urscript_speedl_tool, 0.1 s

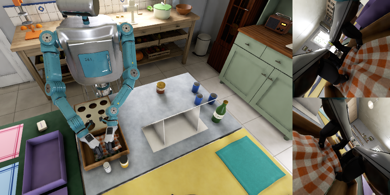R -265 892 386, 16 93 -34, 75 -34 -57, 26, tips 15 26 124, 21 67 125, 4 67 125. L -188 894 422, 15 93 -34, 8 33 94, 26, tips 15 -26 124, 21 -68 126, 4 -67 125. Base. Camera 928, 1 73 69, 100 -2 0

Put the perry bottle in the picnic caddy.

speedl(in_tool([-0.005, 0.010, -0.082, 0.00, 0.00, 0.00]), a=5) # right
rq_move(171) # right
set_thumb([0.002, -0.024, -0.002]) # right
set_index([0.000, 0.015, 0.000]) # right
set_middle([0.000, 0.014, 0.000]) # right
speedl(in_tool([-0.004, -0.011, -0.082, 0.00, 0.00, 0.00]), a=5) # left
rq_move(170) # left
set_thumb([0.000, 0.014, 0.000]) # left
set_index([0.000, -0.015, 0.000]) # left
set_middle([0.000, -0.015, 0.000]) # left
set_base([0.000, 0.000, 0.00])
